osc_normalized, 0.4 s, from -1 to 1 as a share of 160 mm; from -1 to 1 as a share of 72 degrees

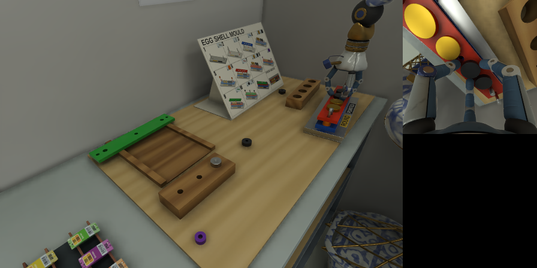R 373 9 84, 1 0 -100, 45 -89 1, 42, tips 0 -29 146, 26 14 146, -25 14 146. Base. Camera 204 861 425, 60 -58 -55, -72 -69 -5

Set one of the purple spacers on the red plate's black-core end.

[0.029, -0.022, 0.093, 0.006, -0.009, 0.058, 0.77, 0.000, 0.084, 0.000, -0.078, -0.044, 0.001, 0.074, -0.043, 0.000, 0.000, 0.000, 0.000]
